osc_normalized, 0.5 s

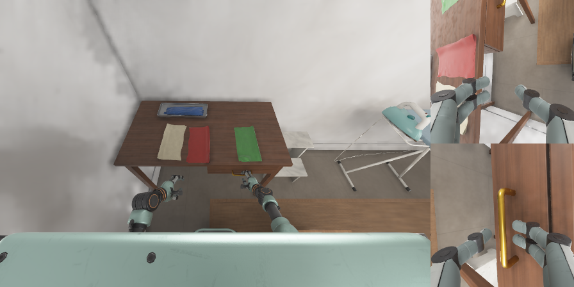R 488 -177 724, 72 27 -64, 67 0 74, 29, tips 0 -24 146, 12 22 146, -12 23 146. L 378 197 883, 55 -31 -78, -82 0 -57, 36, tips 0 27 145, 12 -26 147, -12 -26 147. Base. Head 0 55. Camera 124 25 1622, 57 -1 -82, 0 -100 2

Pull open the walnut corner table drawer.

[0.021, 0.006, -0.014, 0.000, 0.000, 0.000, 0.53, 0.000, 0.000, 0.000, 0.000, 0.000, 0.000, 0.000, 0.000, 0.000, 0.000, 0.000, 0.000, 0.000, 0.000, 0.000, 0.42, 0.000, 0.000, 0.000, 0.000, 0.000, 0.000, 0.000, 0.000, 0.000, 0.000, 0.000, 0.000, 0.000, 0.000]
